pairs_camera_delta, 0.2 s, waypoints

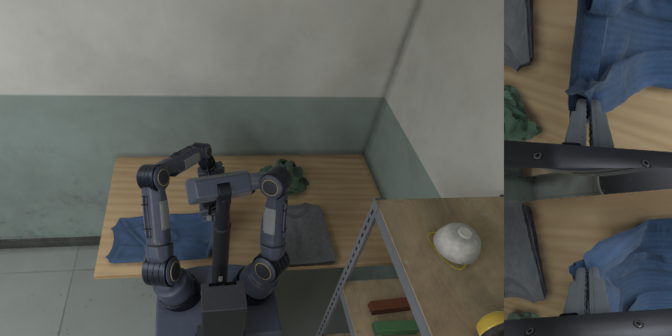R -126 223 1740, 26 66 71, -96 27 10, 2. L -153 77 1886, 26 66 71, -96 27 10, 3. Base. Camera 1603, 8 -71 -70

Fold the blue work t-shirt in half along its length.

R: position x=+1 y=+0 z=+0 grip=-2 | L: position x=+1 y=+0 z=+0 rotation rx=+0.0 ry=+0.2 rz=-0.2 grip=-3 | base forward=+0 left=+18 turn_left=+0.0
